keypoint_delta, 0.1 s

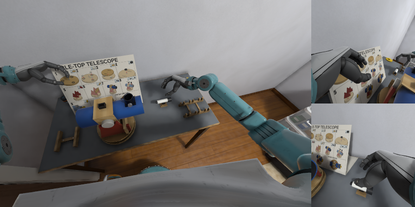R 56 476 407, -65 74 -16, -27 -2 96, 40, tips 15 19 124, 24 74 125, 6 75 125. L -411 351 369, 80 60 -7, -18 12 -98, 30, tips 15 -24 124, 24 -69 125, 6 -69 125. Base. Camera 622, 0 83 56, 100 0 0

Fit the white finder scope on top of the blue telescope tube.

R500522500501499496499499504t500500500m500500500 L500521500499500495501499504t500500500i500500500m500500500 B500500500
